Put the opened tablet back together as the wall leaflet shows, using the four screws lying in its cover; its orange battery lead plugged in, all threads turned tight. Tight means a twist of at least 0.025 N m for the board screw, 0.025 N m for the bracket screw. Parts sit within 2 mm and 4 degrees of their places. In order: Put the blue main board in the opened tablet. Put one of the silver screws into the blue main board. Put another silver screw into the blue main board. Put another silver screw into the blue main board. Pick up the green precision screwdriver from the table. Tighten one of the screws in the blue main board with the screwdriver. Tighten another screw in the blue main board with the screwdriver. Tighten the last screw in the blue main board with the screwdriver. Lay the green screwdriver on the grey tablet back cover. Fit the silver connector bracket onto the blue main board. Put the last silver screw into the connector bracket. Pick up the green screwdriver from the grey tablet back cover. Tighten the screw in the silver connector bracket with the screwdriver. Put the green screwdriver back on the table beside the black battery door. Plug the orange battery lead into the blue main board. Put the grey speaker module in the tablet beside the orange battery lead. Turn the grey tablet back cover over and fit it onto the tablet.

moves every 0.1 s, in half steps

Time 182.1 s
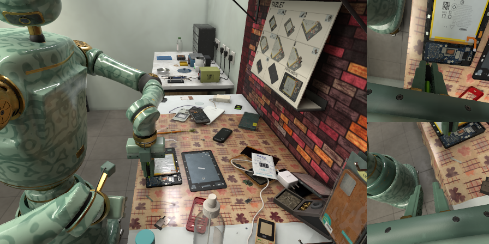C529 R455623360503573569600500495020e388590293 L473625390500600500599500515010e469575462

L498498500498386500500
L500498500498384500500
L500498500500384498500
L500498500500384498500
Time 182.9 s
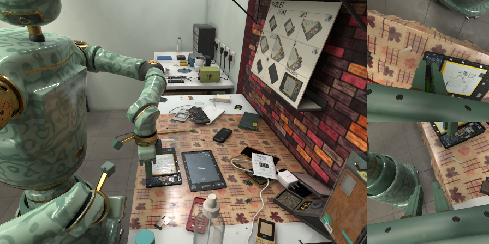C529 R455623360503573569600500495020e388590293 L473625390500600500472500596010e472562462

L500498500500382500500
L500498500498382498500
L498498500498382498500
L498498500498382500500
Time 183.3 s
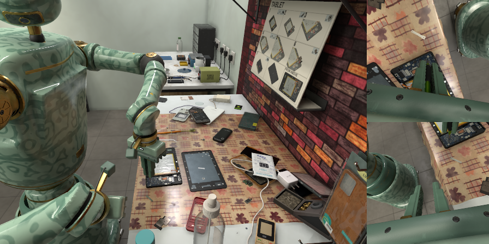C529 R455623360503573569600500495020e388590293 L473625390501600500409500542010e472555461

L500500500498384500500
L500500500498382500500
L500498500498382500500
L498498500498382500500
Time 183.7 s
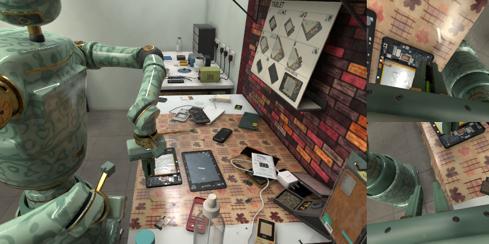C529 R455623360503573569600500495020e388590293 L473625390500600500409500459010e472548460

L498498500500382500500
L498498500500384500500
L500498500498382500500
L500498502498384498500
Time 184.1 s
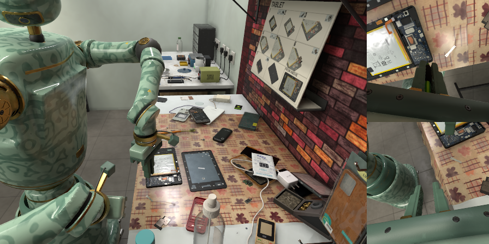C529 R455623360503573569600500495020e388590293 L473625390500600500471500404010e470541457

L498498502498382498500
L498498500498390500500e494482489
L500500500500430500500
L500500500500474500500
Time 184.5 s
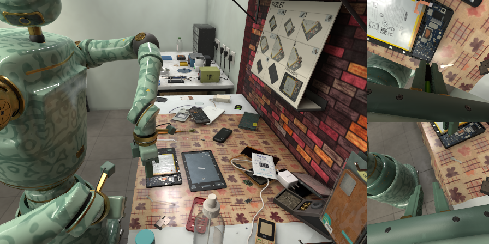C529 R455623360503573569600500495020e388590293 L473625390500600500533500406010e469537455

hold
hold
L498502500
L498508500
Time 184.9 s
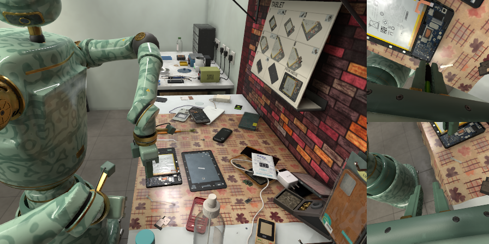C529 R455623360503573569600500495020e388590293 L473626390500600500533500406010e469536455

L498512500
L500514502500508500500
L500514502500548500500
L500514502502590502500
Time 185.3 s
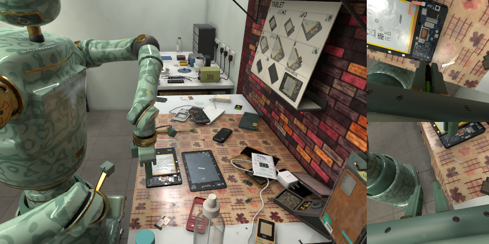C529 R455623360503573569600500495020e388590293 L473626390501600500511500401010e469538455

L500514502502612502500
L500514502502616502500
L498514502502620500500
L498514502502618502500
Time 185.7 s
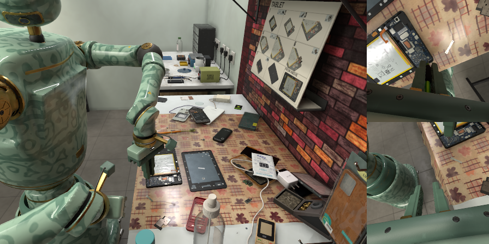C529 R455623360503573569600500495020e388590293 L473626390501600500434501425010e471546458

L498514502502618502500
L498514502502618502500
L498514502502620502500
L498514502502620502500
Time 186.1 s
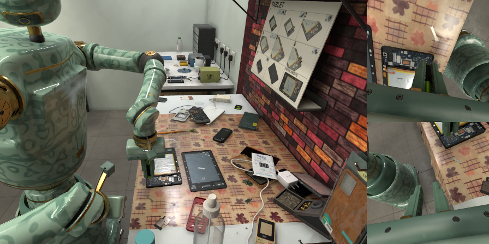C529 R455623360503573569600500495020e388590293 L473626390501600500400501501010e472553461

L498514502502620502500
L498514502502616502500
L498514502502618502500
L498514502502618502500
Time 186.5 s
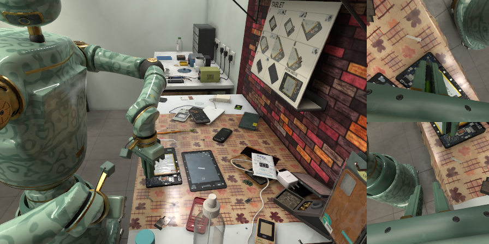C529 R455623360503573569600500495020e388590293 L473626390501600500434501576010e472560462

L499514504502618502500
L499514504502618502500
L499514504504618501500
L498514502504620501500
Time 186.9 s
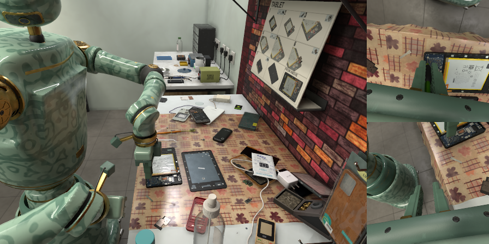C529 R455623360503573569600500495020e388590293 L473626390501600500513500599010e471566463

L498514502504618501500
L499514504502618502500
L499514504503616504500
L499514504503618504500
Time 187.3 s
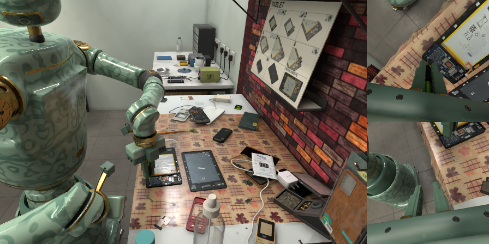C529 R455623360503573569600500495020e388590293 L473626390501600499583500556010e470572463

L499514504504618501500
L497514505502610502500
L499514504502572502500
L499514504502530502500
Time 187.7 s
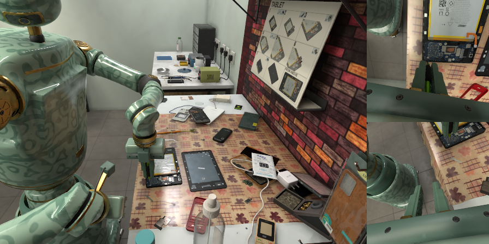C529 R455623360503573569600500495020e388590293 L473626390501600499600499496010e469576463

hold
hold
L499504504
L498496502502492502500
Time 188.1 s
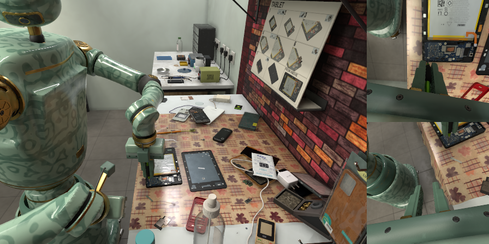C529 R455623360503573569600500495020e388590293 L473626390501600500600499496010e469576463

L498494502500452502500
L500494500500410500500
L500496500498388500500
L500498500498384498500
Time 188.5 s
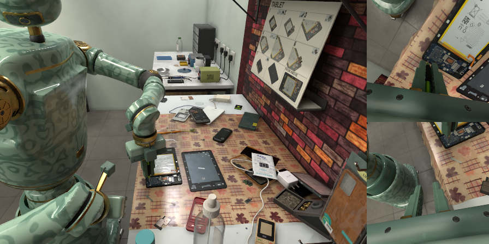C529 R455623360503573569600500495020e388590292 L473625390500600500583500556010e470572463

L500500502498384498500
L500500500500382500500
L500498500498384500500
L500498500498384498500
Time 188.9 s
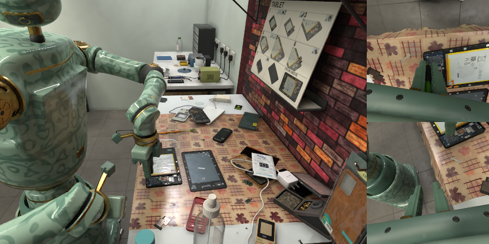C529 R455623360503573569600500495020e388590293 L473625390500600500512500599010e471565463

L500498500498384500500
L498498500500384500500
L500498500500384500500
L500498500498382500500
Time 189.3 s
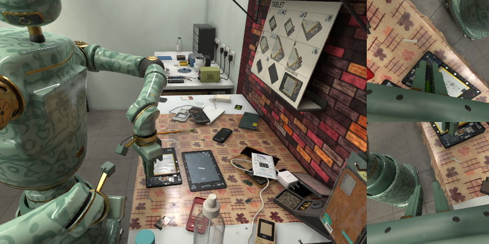C529 R455623360503573569600500495020e388590293 L473625390500600500434500575010e472559462

L500500500498382500500
L498500500498382498500
L498498500500384498500
L498498500500384500500
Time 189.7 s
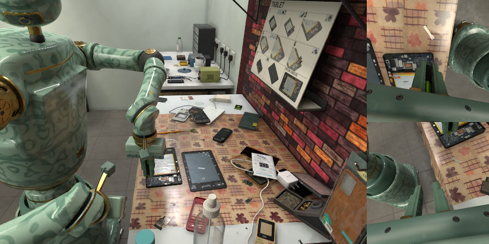C529 R455623360503573569600500495020e388590293 L473625390501600500400501499010e472552461

L500498500498382500500
L500498502498384500500
L500498500498384500500
L498498500498382500500
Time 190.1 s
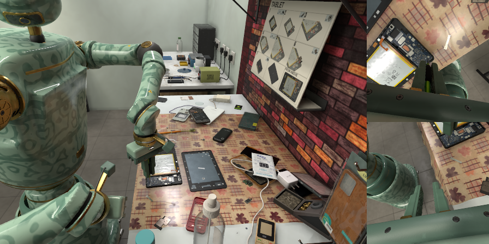C529 R455623360503573569600500495020e388590293 L473625390500600500435500424010e471545458

L498498500498384498500
L500498500498384498500
L500500500498384500500
L500500500498392500500e492480491
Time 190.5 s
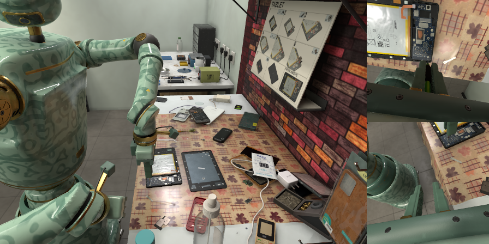C529 R455623360503573569600500495020e388590293 L473625390500600500513500401010e469537455

L500498500500432500500
L498498500500474500500
hold
hold
L500502500
